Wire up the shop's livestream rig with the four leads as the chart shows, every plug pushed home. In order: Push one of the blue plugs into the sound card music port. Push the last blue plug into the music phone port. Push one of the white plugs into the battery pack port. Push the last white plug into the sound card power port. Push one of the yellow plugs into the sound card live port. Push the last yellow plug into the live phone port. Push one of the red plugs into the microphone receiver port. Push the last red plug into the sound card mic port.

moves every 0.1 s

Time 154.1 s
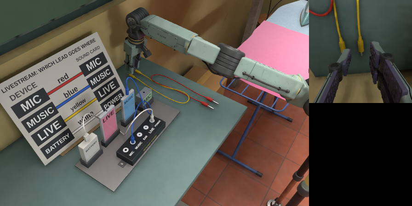C545 R477684495488598512429500429031e560634439

R502513500500496500500e510479507
R502515498500494500500e511478509
R502514497500494500500e509484508
R501515497e504492504
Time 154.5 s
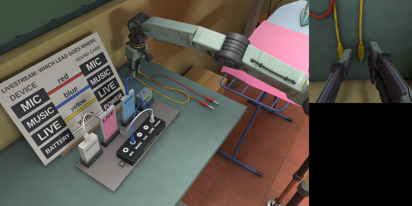C545 R478690495487598512434500425027e564626443

R501516499
R500514500
R500510500500500500473
hold
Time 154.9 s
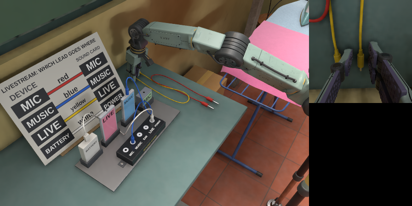C545 R478696495487598511435500424026e564627443

hold
hold
hold
hold
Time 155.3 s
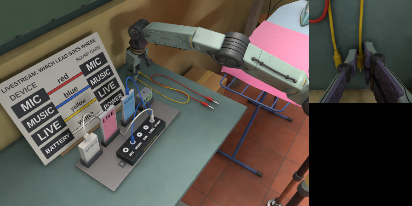C545 R478696495487598511435500424011e564627443

hold
hold
hold
hold
R501486498
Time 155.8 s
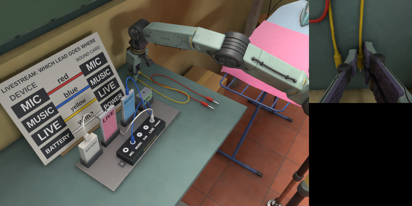C545 R478696495487599511435500424010e564627443

R502471495
R505457490500504500500e504488488
R507454485501509499500e502491479
R508458481502516498500e499496475
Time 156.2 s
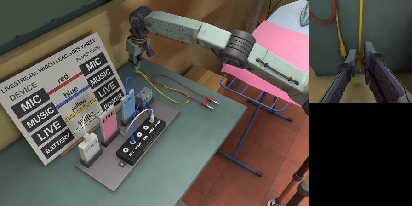C545 R480678490488598513429501429010e566622438

R508465479503522497500e498502476
R508473479505526498500e495505475
R508478479506527499500e494507475
R508481479506527500500e495510474
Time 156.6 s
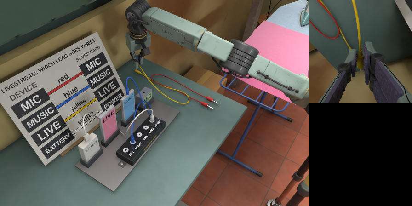C545 R484667481496597523408506461010e565623427

R508483479507526501500e494512475
R507485479508526502500e497510475
R507487478509526503500e500507475
R508488478509526504500
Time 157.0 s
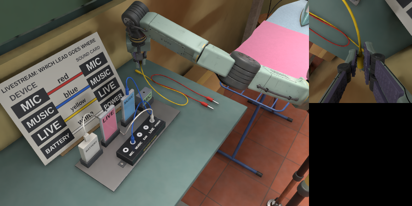C545 R487661472503594534400504498010e564626416

R508490478510525506500
R507490478511525507500
R507491478511524508500
R507492479511524509500
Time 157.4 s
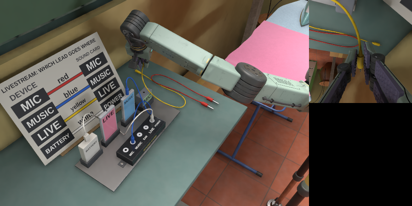C545 R490657464507589545405493529010e566629404

R507493478511523511500
R507494478512522512500
R507495477513522513500
R507495477513521515500
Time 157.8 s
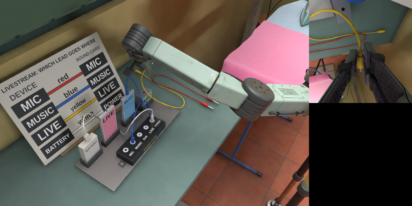C545 R493654454508581558425466557010e569633392

R507496477512520516500
R507497477512519518500
R506498477512518519500
R506498476512518520500
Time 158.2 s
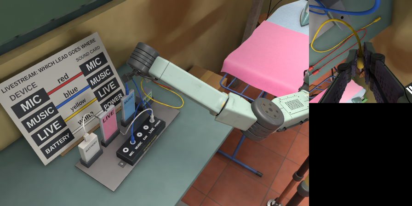C545 R496653445505573568450442565010e574640379

R506498477512516521500
R506499477511515522500
R506499477511514522500
R505500477510513524500
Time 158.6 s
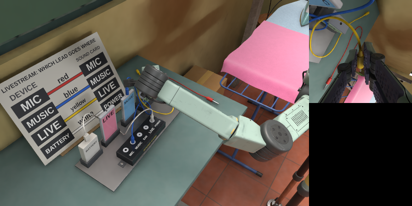C545 R499652436500562579487422561010e579650368

R505501478509512525500
R506501477508510526500
R505502477508509527500
R505502477507508528500
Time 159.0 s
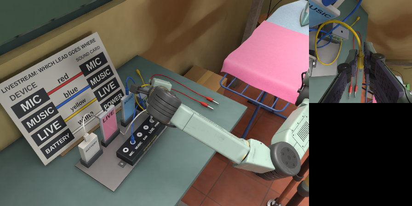C545 R501653425489549587532419549010e586662360

R505503478506507528500
R505503478505506528500
R504504478503505528500
R504506477502503529500
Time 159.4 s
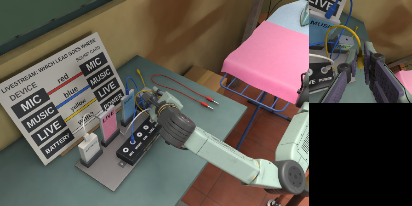C545 R503654417480539590562434542010e593675355

R504507477501502530500
R503507477501501530500
R503508478499500530500
R502510479498499529500
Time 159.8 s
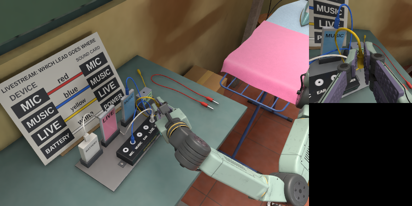C545 R505657406465525590586471541010e601690353

R502513479497498528500
R498524480497498523500
R493535484497498516500
R484539505499499508500
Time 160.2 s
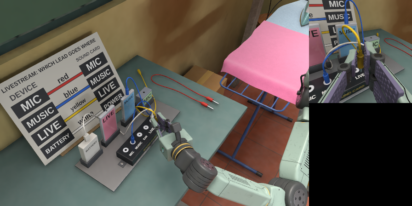C545 R503668399456517588589499545010e606703356

R477537526
R479528534
R486516526
R493506514
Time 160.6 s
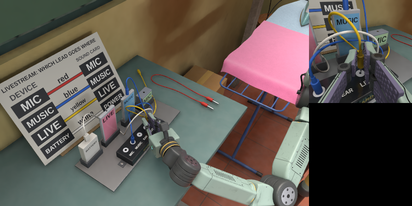C545 R496678410456517588590500545010e603709362

hold
hold
hold
hold
R500503500500500501500
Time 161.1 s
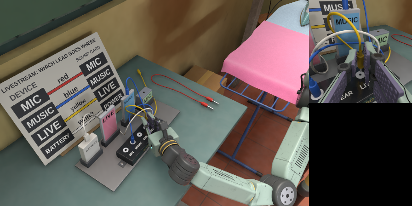C545 R495679411456517588589500545010e602710362

R500505499499500502500
R500506499
R501506500
R500507500
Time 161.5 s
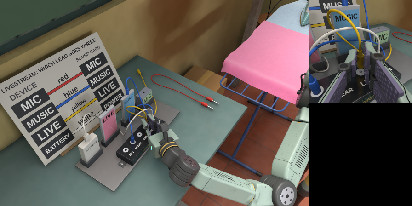C545 R495680411456517588589502545010e603711363

R500508500
R500510500
R499512501499500499500
R499512501498500499500
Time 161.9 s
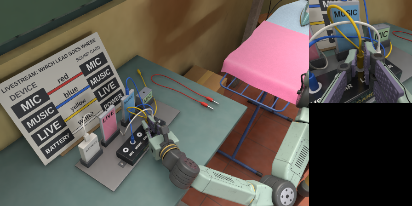C545 R495683411455516588589502545010e604713363

R499514501
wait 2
R499509501
hold
R499508501
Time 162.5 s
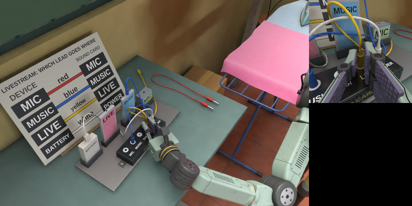C545 R495684410455516588589503545010e604714364

R499504501
R499501501499500499514
R499500501
hold
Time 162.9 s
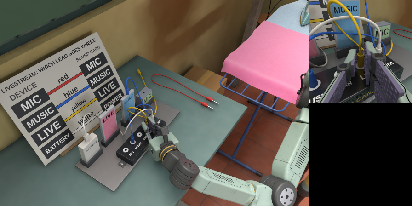C545 R495685411455517588589502545012e604714364

R500499500500500500500
hold
hold
R500500499500500500503
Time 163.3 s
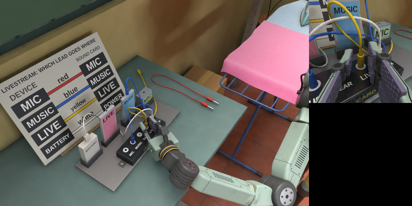C545 R495684411455517588589502545024e604713364

R502498496
R504495493500500500506
R504484493
R503473497500500499500
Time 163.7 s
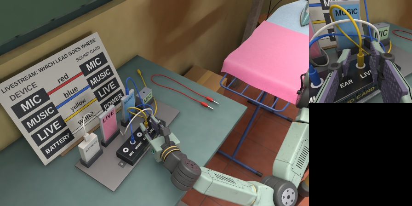C545 R496682408455516588589502545032e604712362

R503462505500500495500
R502459512500500489500e490467487
R501466517501500483500e488462488
R499475520501499477500e486461491
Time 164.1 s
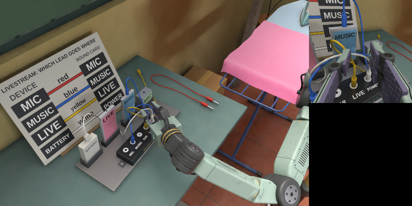C545 R497666412458522588589489545032e600699358

R498483521501498474500
R498487522501497474500
R498489522500496474500
R498491523499496473500
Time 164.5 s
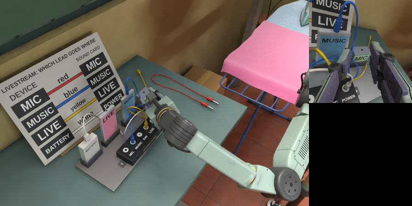C545 R496660422466536587576457548032e594685356

R498493524499494474500
R497495525498493474500
R497496524497492474500
R497496525497491474500
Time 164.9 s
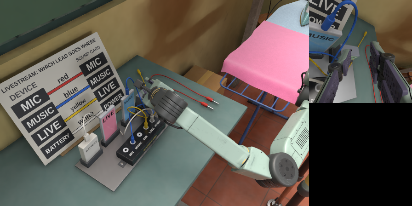C545 R495658432474550583550433555032e587670359

R497498526496489475500
R497498526495488476500
R496499526495487476500
R496500526495486477500
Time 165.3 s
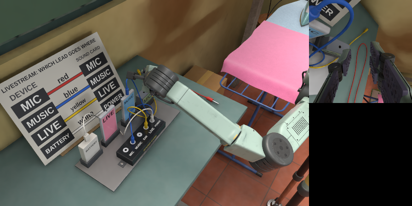C545 R494657443481562576514425565032e581657365

R496501526494485478500
R496502527494485478500
R496503526494484479500
R496503526493483480500
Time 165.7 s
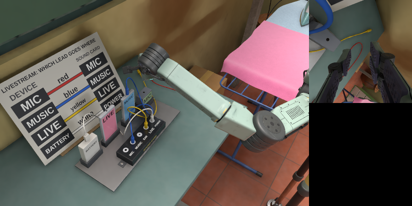C545 R492658454488573567475432569032e574646375

R497503526493482482500
R496504527493481482500
R495505527492479483500
R496506527492479484500
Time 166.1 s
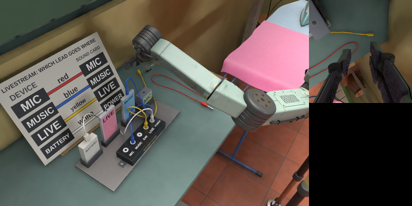C545 R490659465492582556441451564032e569637388

R496507527492479485500
R496508526492478486500
R495508527492477487500
R496508526492477488500
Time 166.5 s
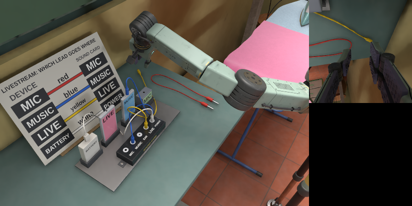C545 R488663476494590544415473545032e565631402

R496510527492476489500
R495511527492475490500
R495512526492475491500
R496514526492474492500
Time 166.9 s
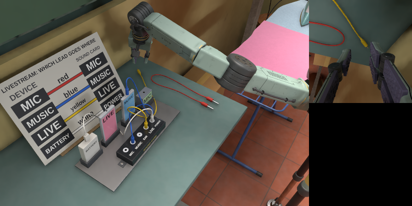C545 R486667487496595532401491514032e562630419

R496516526493474494500
R496518525493474495500
R495522524493474495500
R496526522494477497500
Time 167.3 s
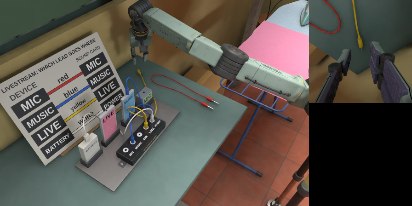C545 R484673496495597522402499482032e561632435

R497528517496485498500
R498525511
R498516505500499500500
hold
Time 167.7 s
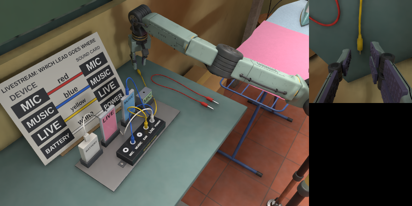C545 R483685503494599516407500464032e560637441

hold
hold
R502512497500500501495
R504523496
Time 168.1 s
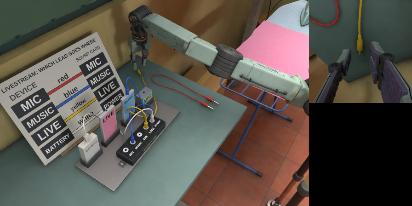C545 R483685503494599516407500464032e559637439

R503525496
R501520499
R500514499
R500509500501500500473
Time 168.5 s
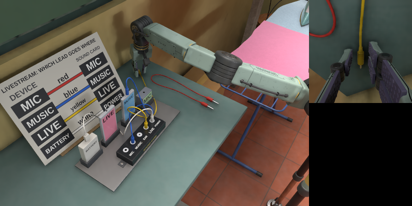C545 R484694501493599516407499464027e558639435

R500504500
hold
hold
hold
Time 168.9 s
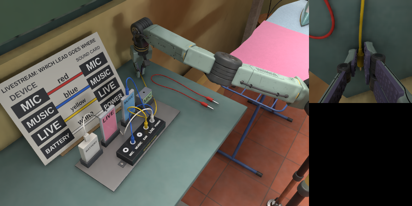C545 R484696501493598517407499464011e558639434

hold
hold
hold
R507491494
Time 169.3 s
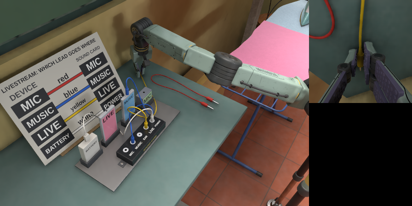C545 R484696501493598517407500464011e558639434

R514482488500501500500
R519471480501504502500
R522466474503508503500
R521465470505514507500e513484443
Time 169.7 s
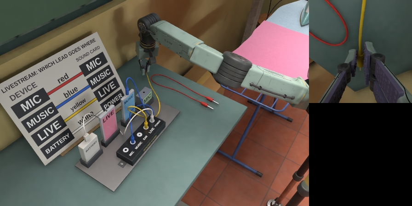C545 R490688496491598518405497468011e562630419

R517468471506519510500e511503440
R513472472506522513500e510514442
R510473471505523515500e513514446
R508474471505523517500
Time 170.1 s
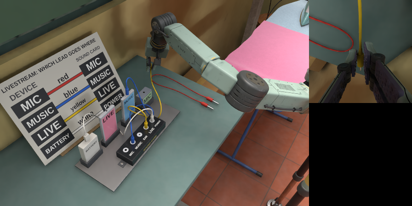C545 R498673482480593530402480497011e567632395

R506476471504522518500
R504479473502521519500
R503480474501521520500
R502481473500520521500
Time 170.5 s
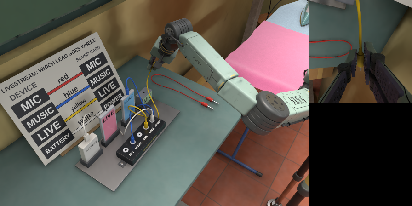C545 R500664470466584542415453525011e576635378

R501482473499519522500
R500483474497517522500
R500483474495516523500
R499484473494515524500
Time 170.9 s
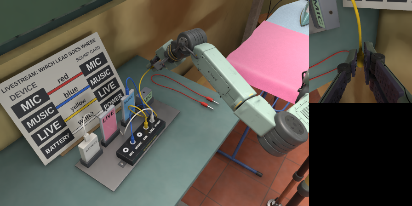C545 R500657461454575548439434544011e586641365

R498484472493514524500
R496485473491513525500
R496486474490512525500
R495486472489510525500
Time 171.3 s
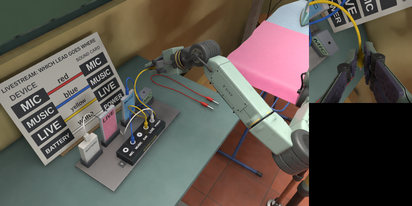C545 R499650448438559551481425564011e595647356

R494486472488508525500
R493487472486507525500
R493488472484506525500
R492488470483505525500
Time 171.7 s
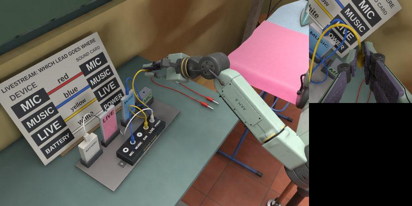C545 R497644436424545548513439578011e603653350

R491489470482503524500
R488491470481501523500
R487492471480500522500
R485493470480498521500
